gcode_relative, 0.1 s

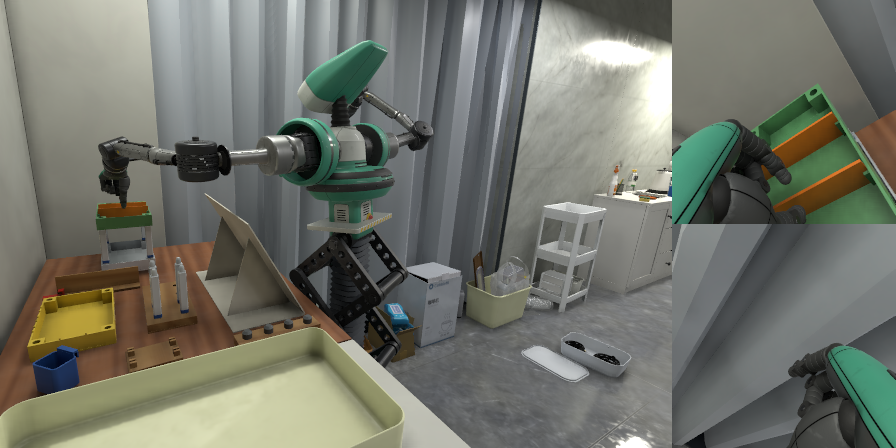R 290 -464 462, 1 0 -100, 91 -40 1, 71, tips 15 -12 123, 15 105 124, 6 43 75, -10 39 67, -21 39 60. L 589 429 224, 12 -6 -99, -90 42 -13, 11, tips 15 -28 124, 16 -65 125, 6 -43 74, -10 -41 66, -21 -39 60. Base. Camera -577 1099 479, 47 -85 -25, -87 -50 4

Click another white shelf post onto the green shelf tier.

T1 G91 G1 X0.0 Y0.0 Z0.0 A0.0 B0.0 C0.0 S71.8
T2 G91 G1 X-14.2 Y6.4 Z4.4 A0.3 B0.5 C2.9 S11.7
